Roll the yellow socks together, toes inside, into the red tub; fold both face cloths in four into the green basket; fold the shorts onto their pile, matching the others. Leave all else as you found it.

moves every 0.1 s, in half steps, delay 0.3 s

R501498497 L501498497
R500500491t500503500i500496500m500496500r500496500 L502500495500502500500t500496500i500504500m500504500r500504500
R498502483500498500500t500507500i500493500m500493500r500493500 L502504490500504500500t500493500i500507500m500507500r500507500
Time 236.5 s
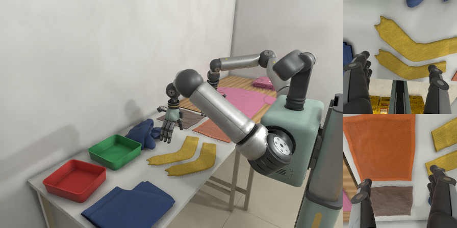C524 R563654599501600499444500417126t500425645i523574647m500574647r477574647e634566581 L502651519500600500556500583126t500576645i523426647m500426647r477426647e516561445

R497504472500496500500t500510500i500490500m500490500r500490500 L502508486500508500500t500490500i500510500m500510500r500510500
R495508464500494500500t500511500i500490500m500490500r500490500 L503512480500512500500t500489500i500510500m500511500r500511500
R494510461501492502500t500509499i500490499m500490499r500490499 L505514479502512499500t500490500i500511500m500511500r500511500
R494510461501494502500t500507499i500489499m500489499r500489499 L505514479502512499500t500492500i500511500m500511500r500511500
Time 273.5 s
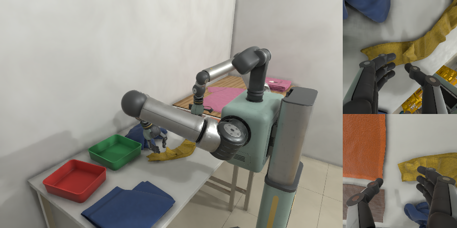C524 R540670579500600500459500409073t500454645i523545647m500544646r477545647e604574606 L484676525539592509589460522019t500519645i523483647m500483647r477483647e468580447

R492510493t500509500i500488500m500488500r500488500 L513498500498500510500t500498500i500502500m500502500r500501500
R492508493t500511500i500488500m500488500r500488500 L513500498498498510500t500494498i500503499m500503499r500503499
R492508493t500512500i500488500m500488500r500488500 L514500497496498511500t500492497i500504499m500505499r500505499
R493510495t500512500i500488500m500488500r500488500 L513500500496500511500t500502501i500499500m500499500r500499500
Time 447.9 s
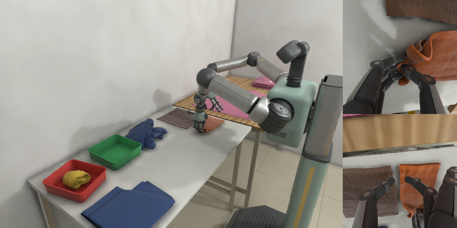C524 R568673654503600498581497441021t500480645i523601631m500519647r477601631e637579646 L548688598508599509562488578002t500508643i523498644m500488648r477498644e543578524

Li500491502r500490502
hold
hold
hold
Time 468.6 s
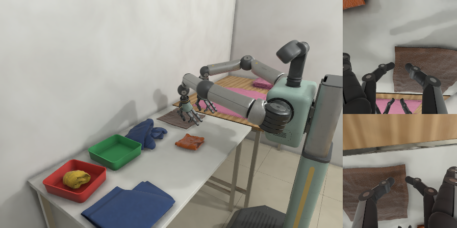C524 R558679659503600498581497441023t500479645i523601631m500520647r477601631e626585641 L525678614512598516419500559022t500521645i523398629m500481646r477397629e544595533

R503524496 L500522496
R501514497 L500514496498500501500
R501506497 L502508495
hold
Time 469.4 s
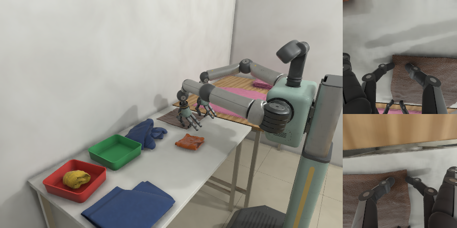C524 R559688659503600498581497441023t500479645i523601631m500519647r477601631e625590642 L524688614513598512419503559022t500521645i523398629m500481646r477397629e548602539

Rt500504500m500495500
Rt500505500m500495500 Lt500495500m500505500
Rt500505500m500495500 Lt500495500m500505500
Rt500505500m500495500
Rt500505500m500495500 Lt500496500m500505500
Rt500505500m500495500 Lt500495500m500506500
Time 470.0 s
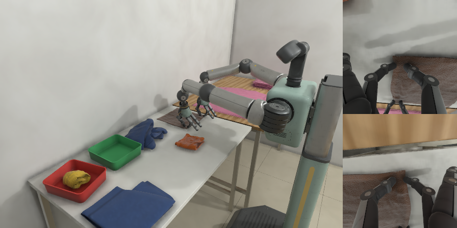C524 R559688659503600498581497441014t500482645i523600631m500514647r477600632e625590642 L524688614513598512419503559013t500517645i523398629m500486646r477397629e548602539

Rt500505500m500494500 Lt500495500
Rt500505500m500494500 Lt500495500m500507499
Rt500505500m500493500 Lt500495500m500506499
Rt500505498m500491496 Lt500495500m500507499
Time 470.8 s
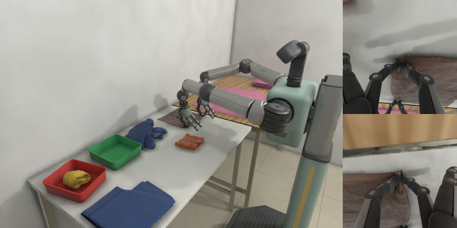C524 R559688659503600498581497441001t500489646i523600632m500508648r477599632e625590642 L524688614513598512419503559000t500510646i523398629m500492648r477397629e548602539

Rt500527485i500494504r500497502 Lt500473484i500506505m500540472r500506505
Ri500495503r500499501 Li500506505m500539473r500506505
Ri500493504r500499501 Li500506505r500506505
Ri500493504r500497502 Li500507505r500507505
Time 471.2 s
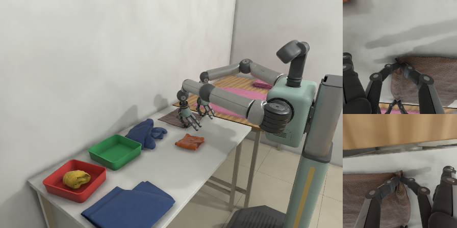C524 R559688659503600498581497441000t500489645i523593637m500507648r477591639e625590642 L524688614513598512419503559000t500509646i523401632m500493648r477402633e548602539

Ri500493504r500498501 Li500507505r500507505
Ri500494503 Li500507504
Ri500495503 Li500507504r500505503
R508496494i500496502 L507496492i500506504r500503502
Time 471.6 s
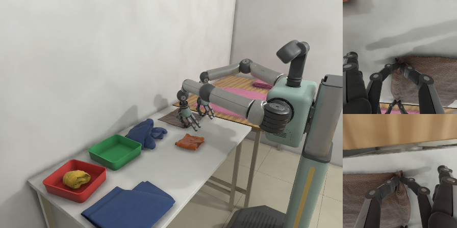C524 R559688659503600498581497441000t500489645i523585642m500507648r477587641e625590642 L524688614513598512419503559000t500509645i523409638m500493648r477410639e548602539

R518486486i500497501 L517486485i500506503
R531482477e523480511 L530482476498500501500r500502501
R544482467i500498500 L545482466i500502501r500501500e468480460
R553488462 L553488459497502504500i500502501e468474455
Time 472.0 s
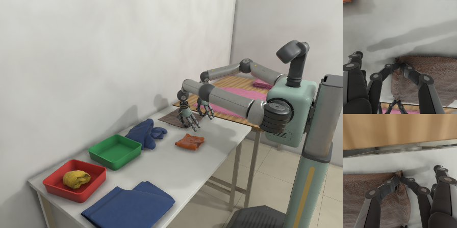C524 R559688659503600498581497441000t500489645i523580645m500507648r477584643e626590642 L525688613513598512419503559000t500509645i523415642m500493648r477414642e548601538

R558494459 L557494458497502504500i500503501r500501500e477474463
R558498459 L558500459496500502500i500502501r500503502e484486472
R554500461 L556500460496500502500i500502500r500504502e486496478
R554498461 L554498461495500503500i500501500r500504502
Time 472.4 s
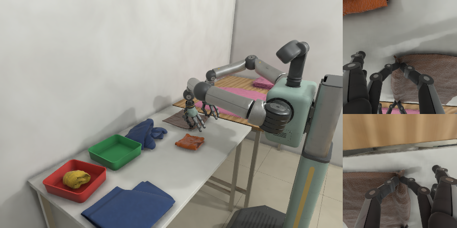C524 R571685651502600498581497441000t500490645i523577645m500507648r477584643e639584649 L537685605511599510420503560000t500509645i523420644m500493648r477415642e539595526

R556498460 L553498459495500503500r500502501e493488486
R556500460 L555498459496500502500r500502500e496482488
R556500460 L557500458496500502500e495486487
R554498461 L558500459496500502500r500502500e499492494
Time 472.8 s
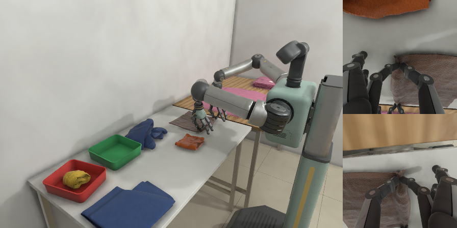C524 R581685644502600498581497441000t500490645i523577645m500507648r477584643e647584652 L547685598509599507419503559000t500509645i523422645m500493648r477419644e537593522

R556498460 L556498460495500503500r500501501e498498496
R558498459 L555498459495500503500r500501501e503490501
R556498460 L555500459496500502500e508476503
R555498459 L555500459496502502500e509478504
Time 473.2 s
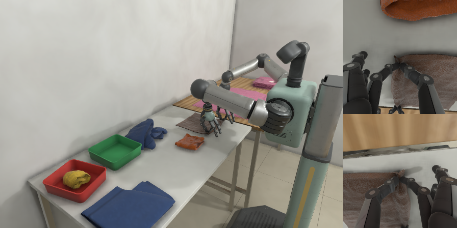C524 R594685635502600498581497441000t500490645i523577645m500507648r477584643e656584655 L560685590507600505419503559000t500509645i523422645m500493648r477422644e536590519

R555500459 L555498459495502503500
R554500461 L554498461495500503500
R555498463 L554500461496500502500
R540486473 L539488471496500502500e511484508
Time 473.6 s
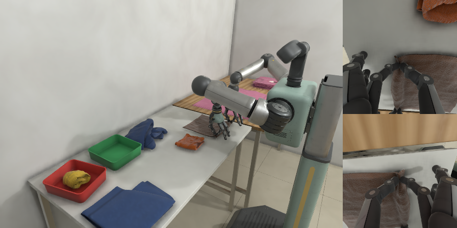C524 R606685627502600498581497441000t500490645i523577645m500507648r477584643e664584657 L572685581505600501420503559000t500509645i523422645m500493648r477422645e537586519

R510466493 L510466493e519456502
R487456509 L485456510498500501500e518450495
R472454516 L472456516
R473462518 L475464517
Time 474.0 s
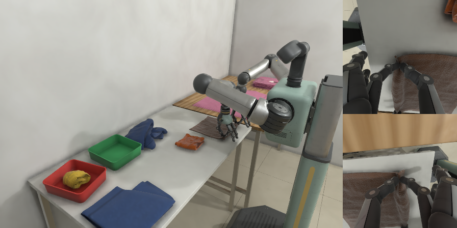C524 R616683620502600498581497441000t500490645i523577645m500507648r477584643e671585658 L582683575503600499419503559000t500509645i523422645m500493648r477422645e538584521

R481472512 L479472513
R489482505e493486495 L488482506
R496492502
L501496497
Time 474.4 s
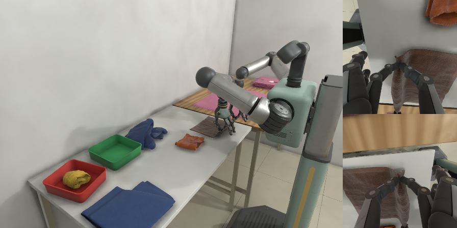C524 R610674625503600498581496441000t500490645i523577645m500507648r477584643e671580656 L576674579503600498420503559000t500509645i523422645m500493648r477422645e541575519

L501498497
hold
hold
hold
L499500498
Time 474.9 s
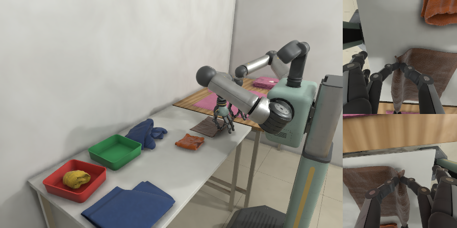C524 R609673625503600498581496441000t500490645i523577645m500507648r477584643e671579656 L575673580503600498420503559000t500509645i523422645m500493648r477422645e541575519

hold
L499500498
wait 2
R491492505 L492492502
R481486512499500498500e485482492 L480486510499500498500
R471478519498500496500e477468485 L471480519498500496500
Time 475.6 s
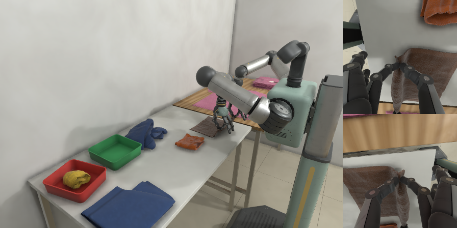C524 R609673625503600498581497441000t500490645i523577645m500507648r477584643e671579656 L575673580503600498420503559000t500509645i523422645m500493648r477422645e541575519

R465474524498500496500e472472485 L467476523497500495500
R464472527497502495500e470482489 L465472524
R464474527e468486489 L465474524496500497500e520478512
R463478528498500496500e462488488 L462478526496500496500e527474518
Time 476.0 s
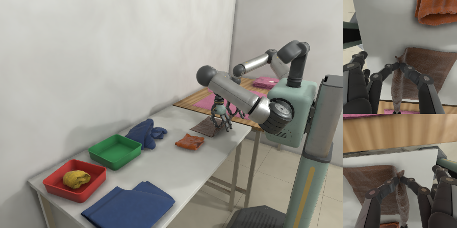C524 R606671628504600497581495441000t500490645i523577645m500507648r477584643e668575654 L571671583504600497420505559000t500509645i523422645m500493648r477422645e542574519

R463486528496500496500 L460486527497500495500e524486521
R460498527496500496500 L458498528498500496500
R458510528497500495500 L460510527497500495500t500474485
R461520529497500495500 L462520526496500496500
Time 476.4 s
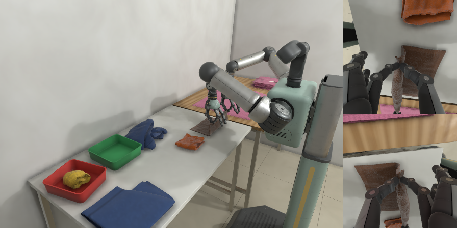C524 R596665635508600494580490441000t500490645i523577645m500507648r477584643e660572651 L562665590508600494420510559000t500509645i523422645m500493648r477422645e547569523

R465524524497500495500 L465526524496500496500
R467526523498500496500 L467528523498500496500
R467528523499500498500 L468530521499500498500
R468532521 L468532521
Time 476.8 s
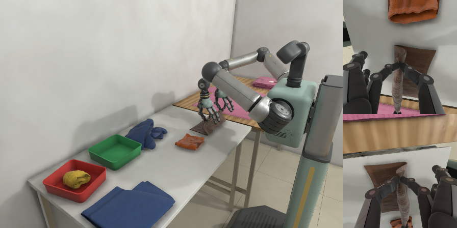C524 R588667641512599491579485441000t500490645i523577645m500507648r477584643e651573649 L554668595512599492420514559000t500508645i523422645m500493648r477422645e550572528

R470534520500500500500 L469534518500500500500
R473532518 L472532516
R476526514 L476528514
R482520509 L482522509
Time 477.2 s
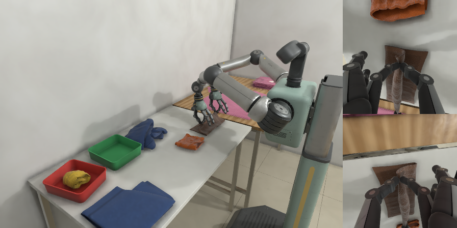C524 R581674647514599490579483441000t500490645i523577645m500507648r477584643e641577647 L547674601514599490421517559000t500508645i523422645m500493648r477422645e553579536

R489514505 L488514506
R495506503 L496506500
hold
hold
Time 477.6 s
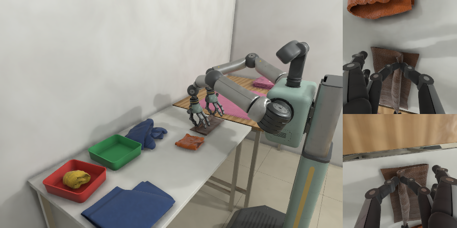C524 R575681650514598489579482442000t500490645i523577645m500507648r477584643e635582645 L541681605514599490421517559000t500508645i523422645m500493648r477422645e556585541

hold
hold
R498504501 L497504499
R495508503 L493510504
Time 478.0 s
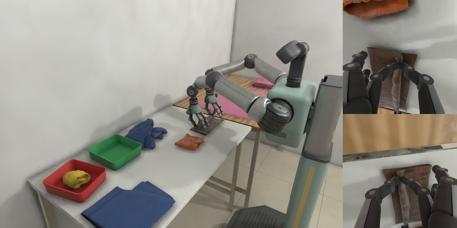C524 R575682651514598490579483441000t500490645i523577645m500507648r477584643e634583645 L540682605514599490421517559000t500508645i523422645m500493648r477422645e556586542

R492510502 L493512504
R490510503 L493510504
R493510504 L493510504
R495508503 L494510501
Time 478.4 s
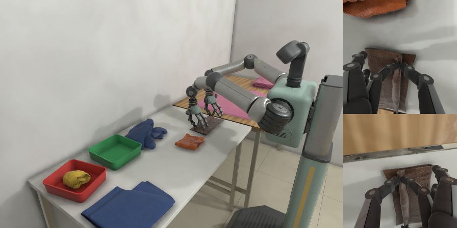C524 R573684652514598490579483441000t500490645i523577645m500507648r477584643e632584644 L539684606514599490421517559000t500508645i523422645m500493648r477422645e557589543

R496504500 L497504499
hold
hold
hold
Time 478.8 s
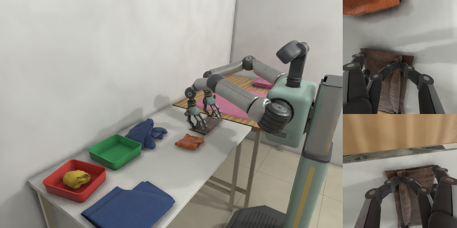C524 R572686653514598490579483441000t500490645i523577645m500507648r477584643e630586644 L538686607514599490421517559000t500508645i523422645m500493648r477422645e558591545

hold
hold
L502500495
L502500495500498500500
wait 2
R501498497503500501500t500523487i500503499m500465477r500503498 L500498496501500502500t500478487i500498499m500535477r500498499
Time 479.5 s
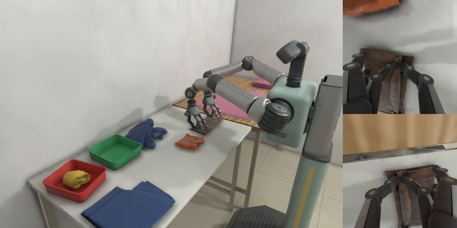C524 R572686653514599490579483441000t500490645i523577645m500507648r477584643e630586644 L538686607514599490421517558000t500508645i523422645m500493648r477422645e558591545

R501496497504500504500t500508495i500512494m500485490r500511492 L500498496504500504500t500494495i500489494m500515490r500488494
R501496497506500508500t500489499i500520489m500509498r500517487 L500498496506500508500t500512499i500480488m500491498r500480488
R501496497507500510500t500483500i500518489m500519499r500516489 L500496496507500510500t500519500m500481499r500483490
R502496499507500510500t500480500i500513491m500521500 L503496496507500510500t500521500i500487491m500478500r500489492
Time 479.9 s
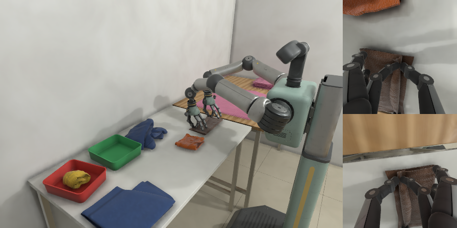C524 R571686653512599491579485441000t500489645i523580644m500508648r477585643e631585644 L538686607512599491420515558000t500509645i523420644m500493648r477419644e557590544

R501496497507500510500t500487500i500508493m500515501r500506495 L501496497507502510500t500514500i500492494m500484501r500493494
R501496497507500510500t500494500m500506500r500505495 L501496497507500510500t500506500i500494495m500494500
R501496497507500510500t500499500 L501496497509500509500t500501500r500493494
R499496498507500510500m500499500 L501496497509500509500e483500484
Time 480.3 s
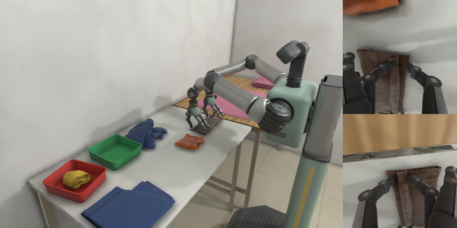C524 R571686653505600497580494441035t500473645i523599632m500526647r477599632e637584647 L537686607505600496420506559035t500527645i523401632m500475646r477403634e553587539

R499496498506500508500e517510512 L501496497506500508500r500496496
R501496497505500506500 L501496497505500506500
R501498497503500505500 L501498497504500504500
L501498497
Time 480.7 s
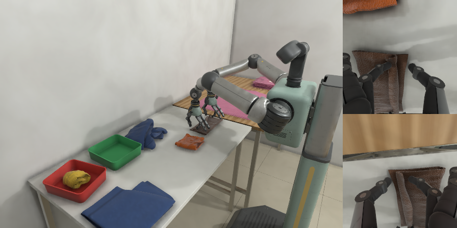C524 R571685653498600502580503441037t500472645i523602629m500526646r477602629e642584650 L537685607498600502419497559037t500528645i523398629m500473646r477398629e549585535

hold
hold
hold
R498498501 L497498499
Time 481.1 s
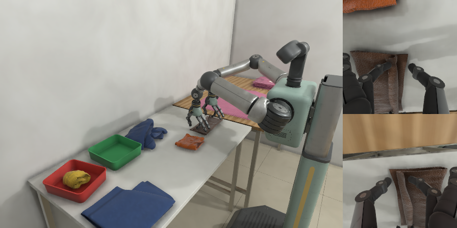C524 R571685653496600503580505441037t500472645i523602629m500526646r477602629e643585651 L537685608496600504419495559037t500528645i523398629m500473646r477398629e549585534

R495498503 L494498501
R491498505 L489498505
R488498506 L488498506
R486498507 L486500507
R487498509 L487500509
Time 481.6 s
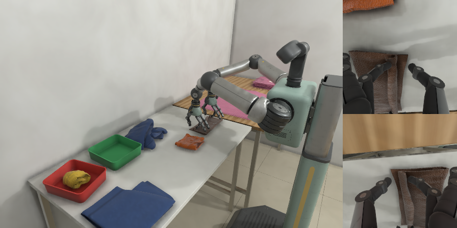C524 R570685654496600503580505441037t500472645i523602629m500526646r477602629e642585650 L536685609496600504419495559037t500528645i523398629m500473646r477398629e549585535

R488498508 L488498508
R489498505 L489498505
R491496505 L492498502
R494496501 L496498500
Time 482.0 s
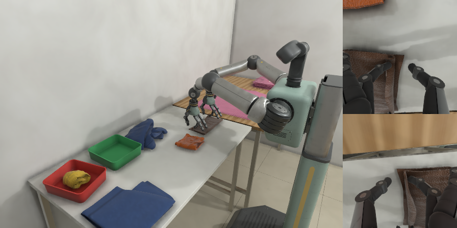C524 R567685656496600503580505441037t500472645i523602629m500526646r477602629e640585649 L533685611496600504419495559037t500528645i523398629m500473646r477398629e551587537

L497498499
R501498497
hold
hold
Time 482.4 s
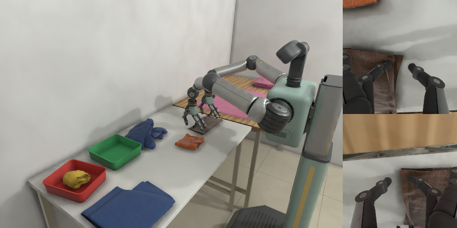C524 R565685658496600503580505441037t500472645i523602629m500526646r477602629e638586648 L531685612496600504420495559037t500528645i523398629m500473646r477398629e552588539

L504480494
L509464491
L519466484
L529480478
L520490483
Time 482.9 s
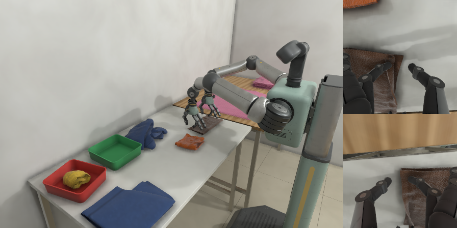C524 R565685658496600503580505441037t500472645i523602629m500526646r477602629e638586648 L531682612496600504420494559037t500528645i523398629m500473646r477398629e552585538

hold
L501498497
hold
R501496497 L500496496
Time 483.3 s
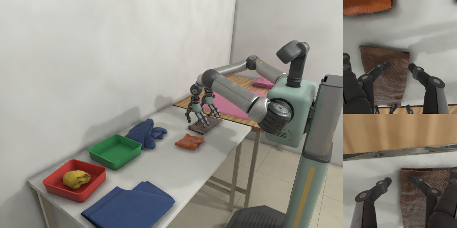C524 R565685658496600503580505441037t500472645i523602629m500526646r477602629e638586648 L536679609496600504420494559037t500528645i523398629m500473646r477398629e550582535

R502484495 L500490491500504500500
R503470492 L497484486500508500500
R501462488500506500500 L495476480500512500500
R502462486502514499500 L495472476500514500500
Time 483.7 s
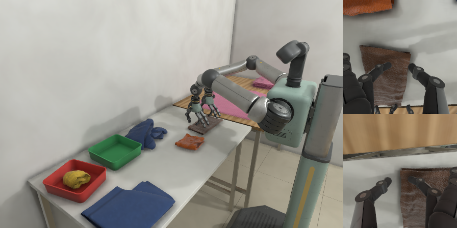C524 R565685658496600503580505441037t500472645i523602629m500526646r477602629e638586648 L536679609496600504420495559037t500528645i523398629m500473646r477398629e550582535

R501466484502518499500 L495470476500516500500
R500472482500518500500 L495470476500516500500
R498476483500518500500 L495470478500514500500
R500480487500516500500 L496476479500512500500
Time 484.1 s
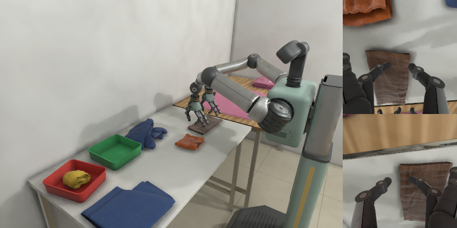C524 R565677656496600504576506435037t500472645i523602629m500526646r477602629e639582648 L534673605496600504426495567037t500528645i523398629m500473646r477398629e548577529

R501482488500512500500 L496480484500510500500
R500488491500508500500 L498486487500508500500
R501494493 L498492492
R501498497500502500500
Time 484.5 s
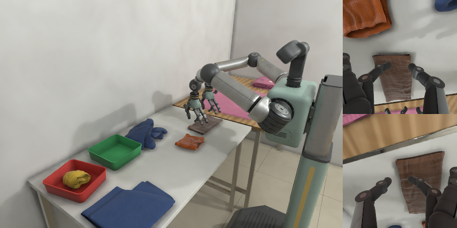C524 R565673653496600504568505427037t500472645i523602629m500526646r477602629e639580647 L533668601496600504432494574037t500528645i523398629m500473646r477398629e547573526

R501498497 L501498497
R501498497
hold
hold
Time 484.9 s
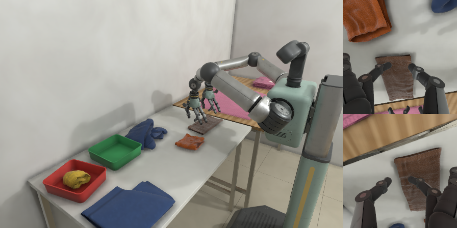C524 R565672652497600504565505424037t500472645i523602629m500526646r477602629e639580647 L533667600497600504435494576037t500528645i523398629m500473646r477398629e547572524

L501498497
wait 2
Rt500498501i500499501m500502501r500499501
Rt500486504i500493506m500514503r500492506
Rt500473505i500482513m500526504r500482513 L501498497
Rt500460501i500476515m500540500r500478514
Rt500465497i500478512m500536497r500478512
Rt500476496
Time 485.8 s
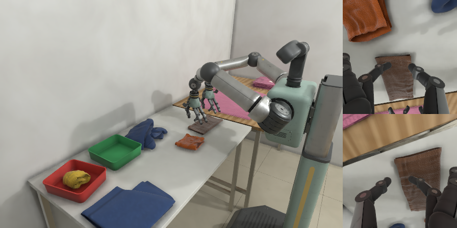C524 R565672652497600504565505424042t500469646i523601630m500529648r477601630e639580647 L533667600497600504435494576037t500528645i523398629m500473646r477398629e547571524

Rt500485496r500492504 L501498497
Rt500491497
Rt500495498r500499501
Rt500498499 Lt500502501i500501501m500498501r500501501
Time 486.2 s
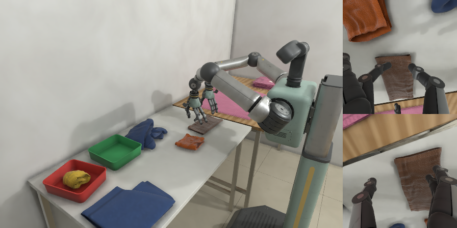C524 R565672652497600504565505424121t500432647i523577645m500570648r477577645e639580647 L533666600497600504435494576037t500528645i523398629m500473646r477398629e547571524

Lt500514504i500508506m500487503r500508506
Lt500527505i500518513m500470504r500518513
L501498497t500539501i500524515m500463501r500524515
Lt500535497i500522512m500465497r500522512
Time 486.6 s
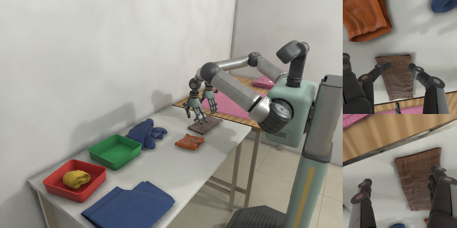C524 R565672652497600504565505424126t500425645i523575646m500573647r477574647e639580647 L533666600497600504435494576038t500528645i523398629m500473646r477398629e547571524

Li500514507m500478496r500514507
Lt500514496
Lt500509497
hold
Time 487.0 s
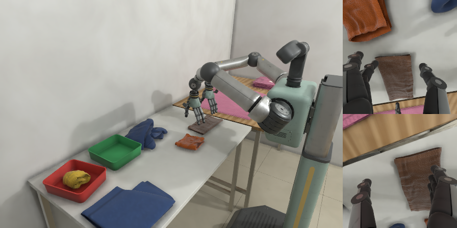C524 R565672652497600504565505424126t500424645i523575646m500573647r477574647e639580647 L533666600497600504435494576114t500565648i523422645m500433649r477422645e547571524

Lt500503499
R499496494500504500500t500504500i500495500m500497500r500497500 L499496494500502500500t500495500i500504500m500503500r500504500
R498496487500508500500t500508500i500492501m500493500r500493500 L497494486500508500500t500490500i500508500m500506500r500507500
R495496480500514500500t500510500i500490500m500490500r500490500 L495492478503514501500t500488500i500510500m500509500r500510500
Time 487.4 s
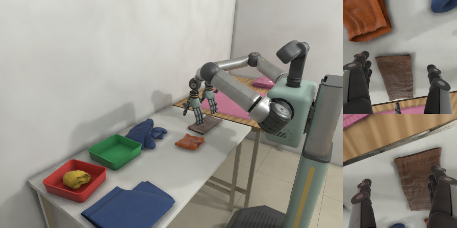C524 R565672652497600504565505424126t500424645i523575646m500573647r477574647e639580647 L533666600497600504435494576126t500574645i523426646m500427647r477426646e547571524

R491494473500520500500t500511500i500489500m500490500r500489500 L492488471503520501500t500490500i500510500m500510500r500510500
R491492469503524501500t500510500i500489500m500490500r500489500e482492487 L490486467503522501500t500492500i500510500m500510500r500511500
R492492471503524501500t500508500i500489500m500489500r500489500e480486483 L492486466503522501500t500494500i500511500m500510500r500511500
R490492471500524500500t500506500i500489500m500489500r500489500e479486481 L492486466503522501500t500495500i500512500m500510500r500511500
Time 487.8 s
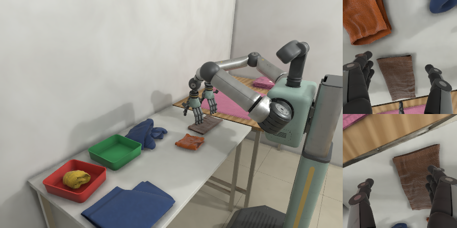C524 R564671650497600504558505419115t500432645i523565647m500565647r477565647e637580646 L532665597496600505441493581113t500565645i523435647m500434647r477435647e545569520

R492494471500524500500t500506500i500489500m500489500r500489500 L491486469503522501500t500495500i500512500m500510500r500511500
R492494471501524502500t500506500i500488500m500489500r500489500 L491486469502522499500t500494500i500512500m500510500r500511500
R490494471501524502500t500508500i500488500m500489500r500489500e479490481 L493486468502522499500t500492500i500511500m500510500r500511500
R490492471500524500500t500509499i500488500m500489500r500489500e477484476 L493484468503524501500t500491500i500512500m500511500r500512500
